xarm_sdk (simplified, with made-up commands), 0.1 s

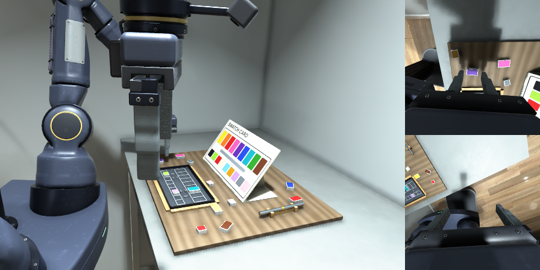R 340 -200 288, 0 0 -100, 0 -100 0, 110. L 261 376 49, 0 0 -100, 97 24 0, 41. Base. Camera 385 -518 406, 2 95 -31, 100 -1 4
right.set_servo_cartesian([339.8, -200.1, 287.6, 180.0, 0.1, 0.0])
right.set_gripper_position(850)
left.set_servo_cartesian([261.0, 376.4, 48.5, -179.8, 0.1, 103.8])
left.set_gripper_position(317)
base.move(0.0, 0.0, 0.0)

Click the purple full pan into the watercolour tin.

right.set_servo_cartesian([339.8, -200.2, 287.6, 179.9, 0.1, 0.0])
left.set_servo_cartesian([260.8, 376.1, 44.0, -179.8, 0.1, 103.7])
base.move(-0.1, 0.0, 0.0)
